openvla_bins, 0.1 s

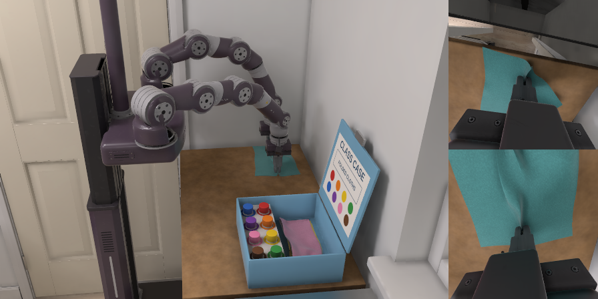R 212 76 1884, 1 87 49, 100 -5 8, 2. L 199 -7 2035, 0 87 49, 100 -5 8, 3. Base. Camera 1009, -1 -87 -49

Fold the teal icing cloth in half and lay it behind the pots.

128 123 125 128 128 128 15 127 122 125 127 128 127 15 128 128 128
